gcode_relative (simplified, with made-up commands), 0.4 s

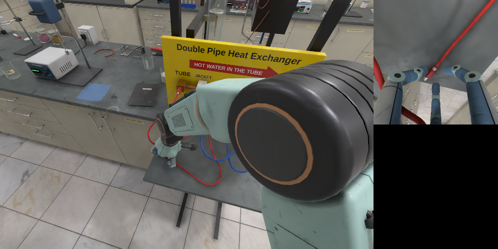R 365 394 951, 10 19 -98, -94 34 -3, 38, tips 0 -27 147, 24 14 147, -23 14 147. Base. Head 14 49. Camera 47 230 1543, 64 16 -75, 25 -97 0

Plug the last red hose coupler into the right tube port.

G91 G1 X3.8 Y5.3 Z-13.8 A-0.3 B-0.2 C2.3 S38.9
M100 (middle) -0.6 0.0 -1.0
